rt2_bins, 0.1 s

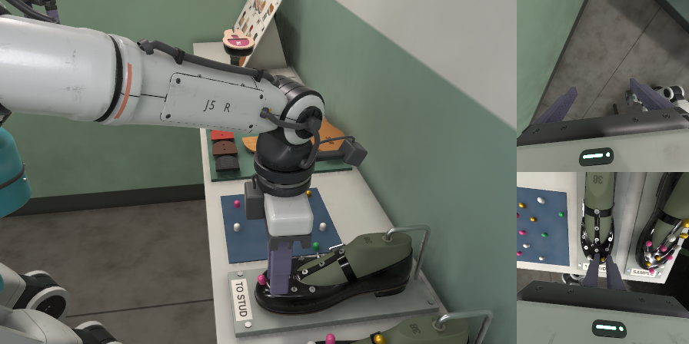R 245 -577 68, 1 3 -100, -69 -72 -3, 16. L 484 471 139, 0 0 -100, 0 -100 0, 128. Camera -99 -832 522, 64 54 -55, 64 -76 0

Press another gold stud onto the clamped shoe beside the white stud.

0 133 131 132 128 128 128 213 128 128 128 128 128 128 0
